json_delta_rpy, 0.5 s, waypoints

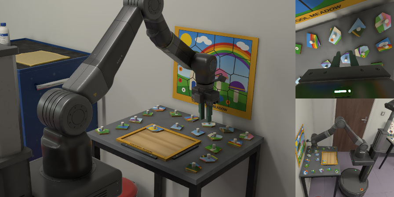R 688 -65 860, 9 -1 -100, -18 -98 -1, 27. Base. Camera -597 -908 1454, 70 63 -32, 67 -74 1

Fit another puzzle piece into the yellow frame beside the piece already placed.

{"arm": {"position": {"x": 59.0, "y": -63.9, "z": -12.7}, "rotation": {"roll": -0.6, "pitch": -2.5, "yaw": 2.6}}}
